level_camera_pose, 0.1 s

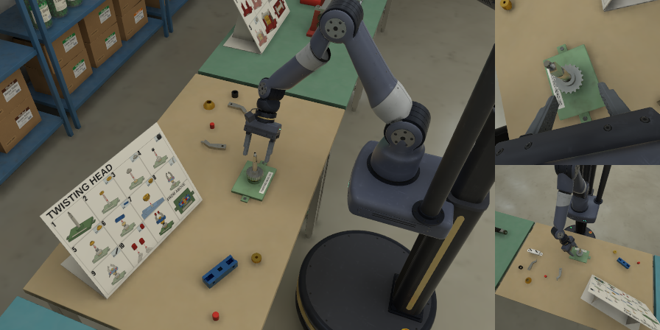R 34 1069 1054, -21 86 -46, -90 1 43, 68. Base. Camera 1152, 0 73 69, 100 0 0
R508767513479586454410501543068 B500500500

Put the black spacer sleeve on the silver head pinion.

R506768528476588460417503555068
